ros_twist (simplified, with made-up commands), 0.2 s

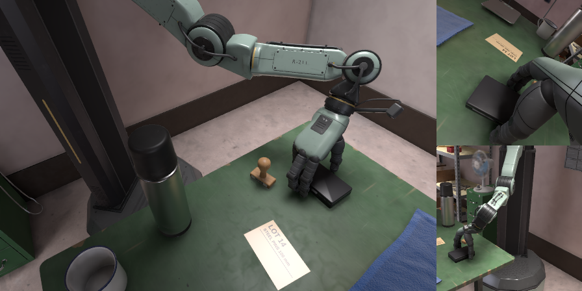R 676 -220 21, 11 -7 -99, -70 -71 -3, 97, tips 20 -2 149, 30 114 150, 8 114 149, -13 48 80. Camera 554 -683 550, -19 70 -69, 98 21 -6

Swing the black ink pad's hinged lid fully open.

twist: {linear: {x: 0.000, y: 0.000, z: 0.000}, angular: {x: 0.00, y: 0.00, z: 0.00}}
gripper: {position: 0.098}
thumb: {thumb_x: 0.000, thumb_y: 0.000, thumb_z: 0.000}
index: {index_x: 0.000, index_y: 0.000, index_z: 0.000}
middle: {middle_x: 0.000, middle_y: 0.000, middle_z: 0.000}
ring: {ring_x: 0.000, ring_y: 0.000, ring_z: 0.000}
